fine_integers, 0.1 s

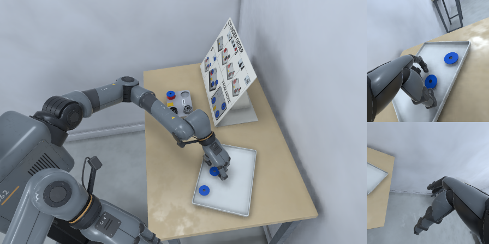R 505 -3 309, 0 0 -100, 100 0 0, 96, tips 17 -13 122, 29 106 123, 6 107 125, -18 107 121. L 552 373 15, 0 -1 -100, -94 35 0, 29, tips 18 -15 108, 27 -78 109, 6 -44 75, -13 -40 67. Base. Camera 725 -72 915, -34 53 -78, 89 45 -9
50498,-307,30905,-22219,-22197,-5,9600,1685,-1271,12193,2906,10597,12349,560,10700,12461,-1797,10680,12108,55239,37319,1463,17946,-25775,104,2923,1753,-1498,10779,2680,-7757,10869,560,-4385,7472,-1308,-4006,6699,0,0,0

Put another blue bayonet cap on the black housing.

50496,-303,30906,-22219,-22197,-8,9600,1682,-1267,12195,2905,10593,12350,560,10697,12462,-1797,10676,12109,55220,37237,843,17949,-25788,113,2913,1759,-1478,10773,2668,-7763,10864,560,-4387,7449,-1320,-4004,6665,9,15,0
